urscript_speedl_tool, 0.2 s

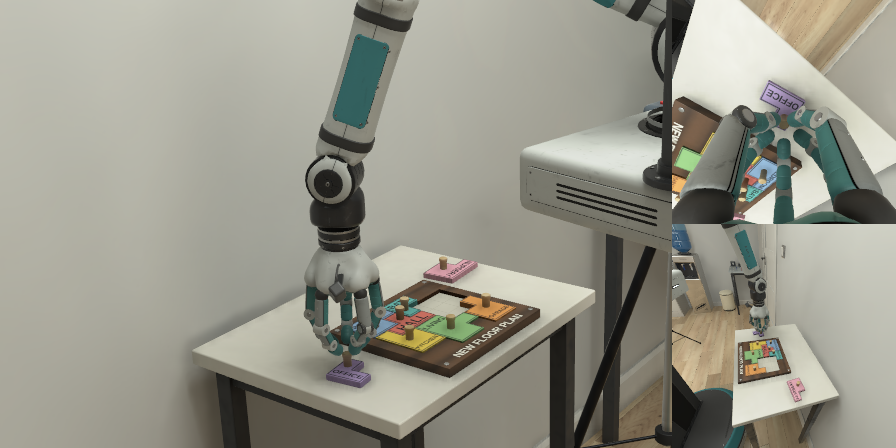R -29 701 1480, 0 100 0, -54 0 84, 25, tips 0 -20 146, 19 -6 146, 12 17 147, -12 16 146, -19 -6 147. Base. Camera 752, -2 33 94, 100 6 0

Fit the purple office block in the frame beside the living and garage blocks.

speedl(in_tool([0.000, 0.003, 0.076, 0.00, 0.00, 0.00]), a=5)
rq_move(223)
set_thumb([0.000, 0.011, -0.003])
set_index([-0.013, 0.007, -0.005])
set_middle([-0.010, -0.014, -0.005])
set_ring([0.008, -0.010, -0.005])
set_little([0.016, 0.008, -0.005])
set_base([0.000, 0.000, 0.00])
